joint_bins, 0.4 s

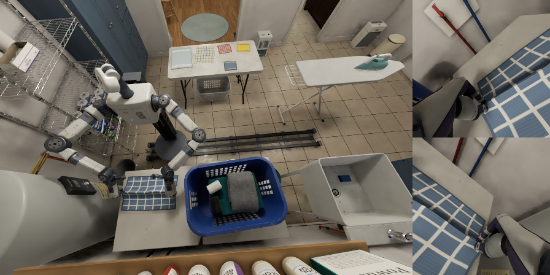R joints 99 35 -124 96 51 -49 86, 634 -170 911, 2 0 -100, 100 -4 2, 0, tips 15 38 125, 17 53 126, 6 45 63, -10 42 57, -22 41 52. L joints 68 43 -77 92 44 -62 53, 651 204 912, 2 0 -100, -100 4 -2, 0, tips 16 -39 125, 17 -54 126, 7 -45 63, -10 -42 56, -22 -41 51. Torso joints 719. Base. Camera 717 501 2010, -40 -1 -92, 7 100 -4

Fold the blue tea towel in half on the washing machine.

143 122 135 114 151 130 103 0 128 128 128 128 128 128 128 128 128 128 128 128 128 128 128 146 126 135 119 140 120 116 0 128 128 128 128 128 128 128 128 128 128 128 128 128 128 128 128 128 128 128
